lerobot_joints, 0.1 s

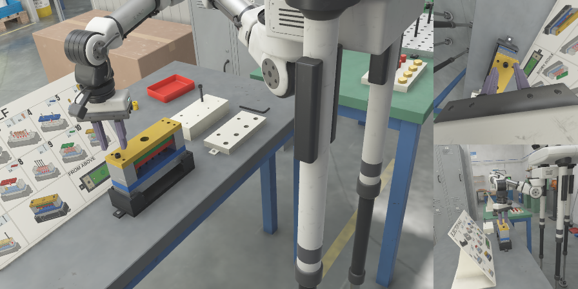R joints 26 111 -88 123 -72 81 151, 554 241 184, 1 -1 -100, 82 58 0, 33. Torso joints 669. Base. Camera -157 702 698, 55 -62 -56, -79 -61 -10
{"j1.pos": 26.0, "j2.pos": 110.6, "j3.pos": -88.1, "j4.pos": 123.5, "j5.pos": -72.0, "j6.pos": 80.6, "j7.pos": 151.0, "grip.pos": 30, "t1.pos": 669.3, "forward.pos": 0.0, "left.pos": 0.0, "turn_left.pos": 0.0}

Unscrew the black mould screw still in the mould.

{"j1.pos": 26.0, "j2.pos": 110.4, "j3.pos": -88.6, "j4.pos": 123.6, "j5.pos": -72.4, "j6.pos": 80.4, "j7.pos": 151.0, "grip.pos": 30, "t1.pos": 669.2, "forward.pos": -0.1, "left.pos": 0.0, "turn_left.pos": 0.0}
